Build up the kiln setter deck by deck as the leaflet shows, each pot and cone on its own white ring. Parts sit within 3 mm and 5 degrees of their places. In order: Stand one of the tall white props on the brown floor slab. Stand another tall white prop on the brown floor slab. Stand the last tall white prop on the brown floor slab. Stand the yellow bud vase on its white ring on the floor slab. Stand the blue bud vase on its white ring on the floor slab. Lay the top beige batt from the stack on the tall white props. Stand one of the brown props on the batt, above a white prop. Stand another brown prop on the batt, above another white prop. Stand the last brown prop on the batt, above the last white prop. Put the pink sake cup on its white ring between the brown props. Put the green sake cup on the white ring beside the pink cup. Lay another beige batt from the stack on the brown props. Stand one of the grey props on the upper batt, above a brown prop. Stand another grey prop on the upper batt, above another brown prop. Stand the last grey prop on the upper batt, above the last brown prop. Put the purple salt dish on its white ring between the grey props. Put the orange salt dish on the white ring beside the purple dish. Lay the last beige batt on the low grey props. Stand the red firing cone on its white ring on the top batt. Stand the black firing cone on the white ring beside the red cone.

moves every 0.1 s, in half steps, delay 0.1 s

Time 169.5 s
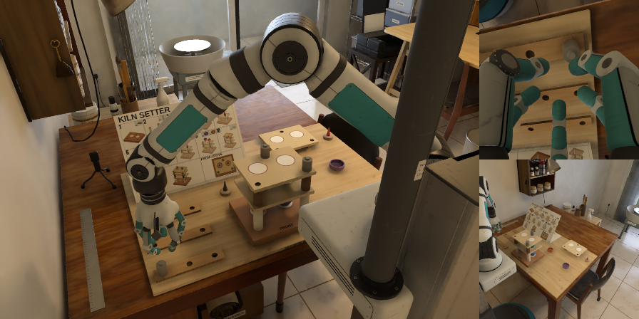C535 R441686420501600500427501568045t500469647i529490646m518525646r482525647l470490647e518558410

hold
hold
hold
R502526498502500502500
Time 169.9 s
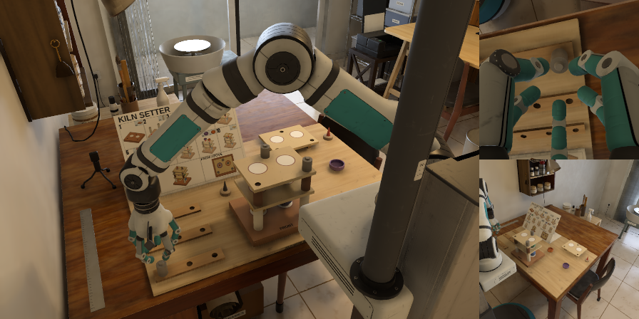C535 R440688419501600500427501568045t500469647i529490646m518525646r482525647l470490647e518559410

R502556498
R502572500
R502566500t500502500i499500501m499500501r501498500l502501500
R504548501t500505500i496501501m497497501r503496500l506502500
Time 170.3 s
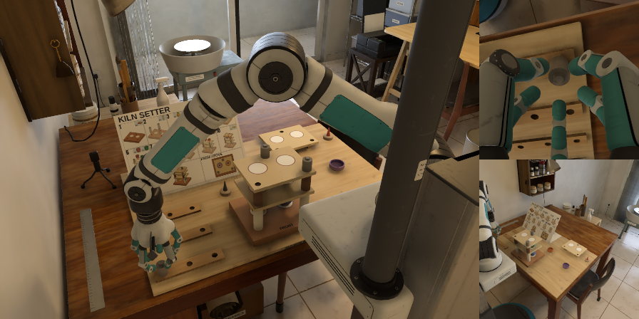C535 R440699419500600500427500568045t500469647i529490646m518525646r482525647l470490647e512567411

R502528498t500509500i493503500m495494500r505493500l509503500
R502512500t500510500i490503500m494491500r503496500
Rt500505500i494502500m497495500r503495500l506502500
Rt500504500i494502500m497495500r503496500l505502500
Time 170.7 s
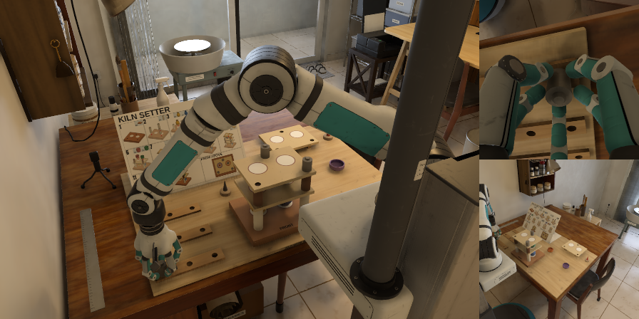C535 R440705419500600500427500568029t500479647i522493647m513518647r486519647l478493647e511569411

Rt500506497i492503496m495493496r506493496l509503496
Rt500511494i486505491m491488491r509488492l515505491
Rt500509495i488504492m492489492r507490493l513504492
Rt500507496i490503494m494491494r506492495l510503494
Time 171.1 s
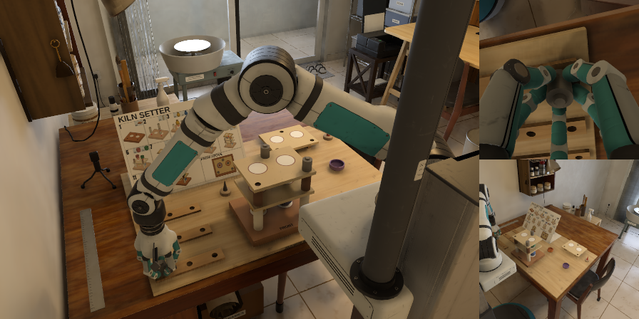C535 R440705419500600500427500568023t500481646i519494646m512516646r489516646l482494646e511569411

Rt500508496i488503494m493490494r506491494l511503494
Rt500509495i487504493m492489493r507490493l512504493
Rt500510495i486504492m492488492r508489493l513504492
R504494499r508489493l514504492
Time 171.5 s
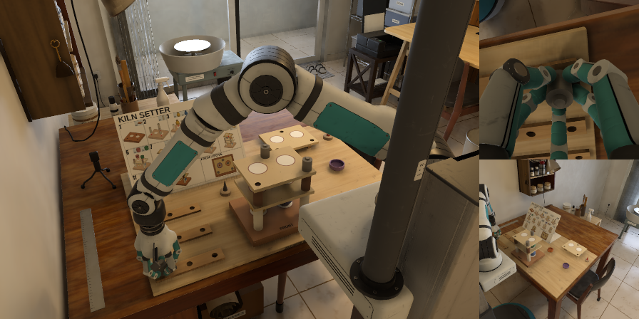C535 R440705419500600500427500568023t500481646i519494646m512516646r489515645l482494646e511569411

R510474502t500511495i485504492m491487492
R521450510t500511494r509488492
R543434522l514505492
R565428534
